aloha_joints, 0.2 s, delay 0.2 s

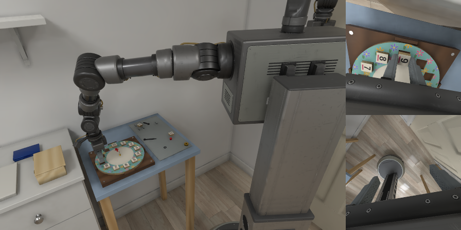R joints -31 139 43 113 -72 37 150, 454 -357 487, 0 0 -100, 0 -100 0, 110. L joints 51 92 -110 79 -32 11 22, 187 736 58, 0 0 -100, 87 49 0, 25. Torso joints 913. Camera -621 376 755, 86 -1 -50, -3 -100 -4
[0.892, 1.605, -1.915, 1.375, -0.559, 0.192, 0.379, 0.23, -0.536, 2.431, 0.748, 1.969, -1.257, 0.648, 2.615, 1.00, 0.913]

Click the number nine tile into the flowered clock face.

[0.873, 1.582, -1.931, 1.357, -0.524, 0.196, 0.395, 0.00, -0.536, 2.431, 0.748, 1.969, -1.257, 0.648, 2.615, 1.00, 0.913]
